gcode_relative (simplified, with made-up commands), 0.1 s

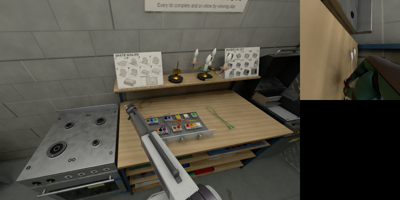R 895 118 35, 40 -55 -73, 80 60 0, 0, tips 14 41 122, 16 63 122, 7 35 76, -8 29 66, -17 31 58. Base. Camera 39 152 825, 77 -18 -61, -23 -97 0

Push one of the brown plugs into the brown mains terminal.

G91 G1 X-17.6 Y10.5 Z3.0 A-0.2 B0.2 C0.3 S0.0
